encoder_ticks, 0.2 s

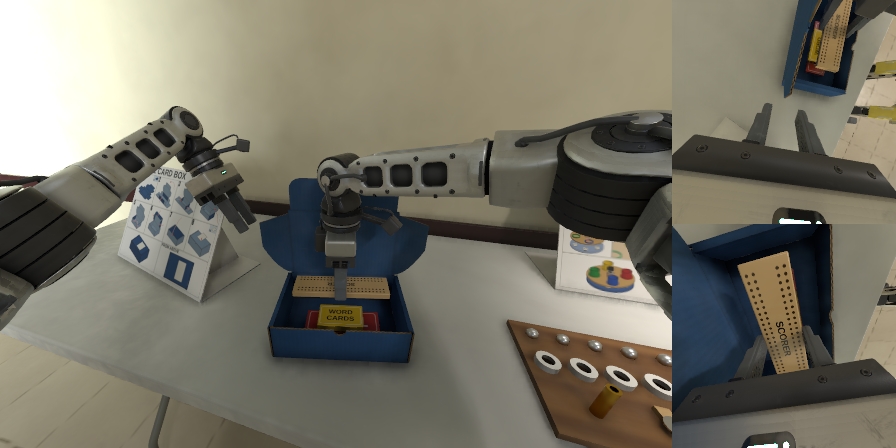R joints 112 6 -114 68 -62 80 -32, 507 -12 115, 0 0 -100, -100 5 0, 50. L joints 97 18 -64 27 96 -106 -78, 602 188 199, -5 -46 -89, -100 6 2, 34. Torso joints 245. Base. Camera 132 0 412, 91 -1 -42, -1 -100 0
3322,2118,756,2826,1347,2960,1684,50,3148,2255,1318,2355,3144,848,1160,34,245,0,0,2048

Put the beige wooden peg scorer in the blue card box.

3283,2117,738,2839,1321,2919,1696,47,3148,2257,1318,2360,3145,848,1163,34,245,0,0,2048
